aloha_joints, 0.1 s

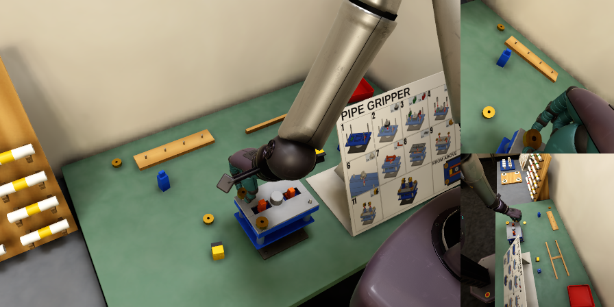R joints 14 52 34 128 47 -47 -38, 449 86 136, -1 0 -100, 98 -18 -1, 10, tips 15 29 124, 15 63 125, 7 45 63, -10 43 56, -22 42 50. Torso joints 825. Camera 64 433 807, 53 -43 -73, -63 -78 0
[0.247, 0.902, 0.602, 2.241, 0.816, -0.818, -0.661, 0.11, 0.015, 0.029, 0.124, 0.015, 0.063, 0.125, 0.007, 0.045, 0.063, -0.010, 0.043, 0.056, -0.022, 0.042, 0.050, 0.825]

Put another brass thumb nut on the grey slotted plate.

[0.245, 0.924, 0.595, 2.236, 0.797, -0.830, -0.650, 0.00, 0.016, 0.039, 0.122, 0.017, 0.053, 0.122, 0.007, 0.045, 0.063, -0.010, 0.043, 0.056, -0.022, 0.042, 0.050, 0.825]
